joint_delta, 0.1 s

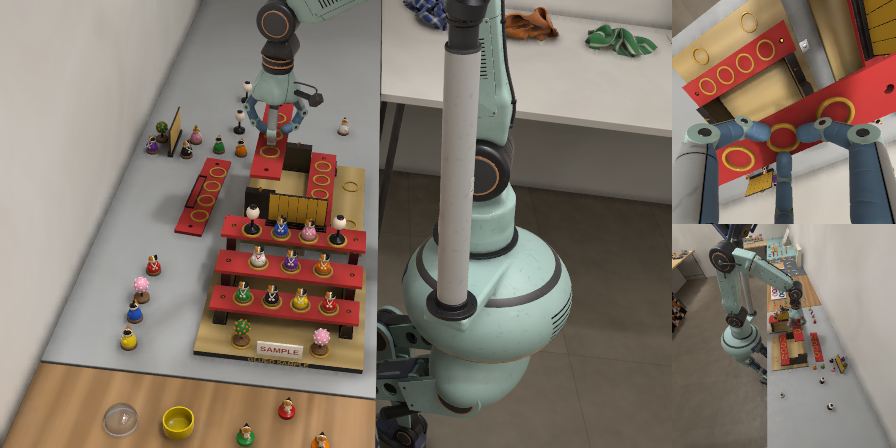R joints -18 0 116 -3 54 -42, 348 114 953, -1 1 -100, 47 88 0, 31, tips 0 -24 132, 20 12 132, -20 12 132. Torso joints 171. Base. Camera -382 1190 1808, 36 -69 -63, -83 -54 11

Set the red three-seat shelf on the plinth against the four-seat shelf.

R570507563505428431486t500507496i491495495m508495495 B500500500
